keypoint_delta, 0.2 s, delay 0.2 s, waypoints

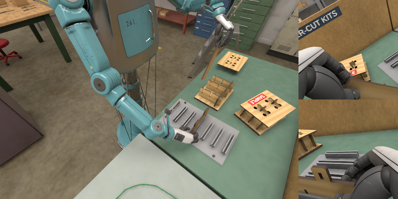R 193 648 364, 53 60 59, 73 2 -68, 21, tips 16 29 124, 21 65 126, 4 65 125. L 355 382 718, -12 95 -27, -70 11 70, 0, tips 16 -38 124, 20 -54 125, 4 -52 125. Base. Camera 1587, -2 74 67, 100 2 0

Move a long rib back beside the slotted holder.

R480479481497502501503502495t499499500i500499500m499500500 L470510480503500497497500503t502481493i500510496m500508496 B500500500
